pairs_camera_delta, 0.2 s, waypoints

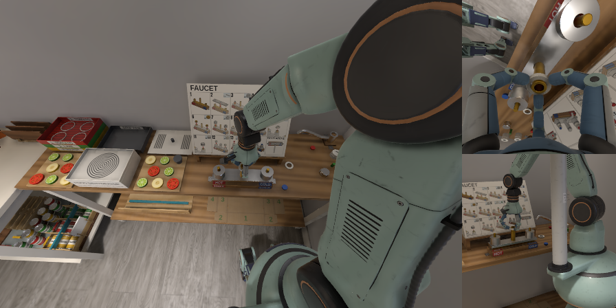R 51 56 653, -1 59 81, -1 -81 59, 34, tips 0 -25 132, 22 13 132, -23 12 132. Base. Camera 689, 0 -57 -82

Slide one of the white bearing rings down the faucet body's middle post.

position x=+0 y=+12 z=+18 rotation rx=+0.1 ry=+0.0 rz=+0.0 grip=-15 thumb thumb_x=+0 thumb_y=+3 thumb_z=-1 index index_x=-3 index_y=-2 index_z=-1 middle middle_x=+4 middle_y=-2 middle_z=-2 | base forward=+0 left=+0 turn_left=+0.0
